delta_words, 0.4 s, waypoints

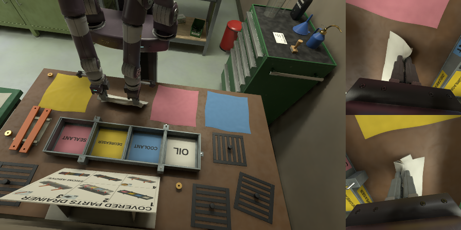R -301 755 566, 0 100 -1, 9 1 100, 9. L -132 753 545, -1 100 -1, -9 -1 -100, 8. Base. Camera 812, 7 85 53, 100 -8 0

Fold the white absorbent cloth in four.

R right 1 up 37 away 8 tipaway 0 close 4 L right 1 up 37 away 9 tipaway 0 close 8 B500500500
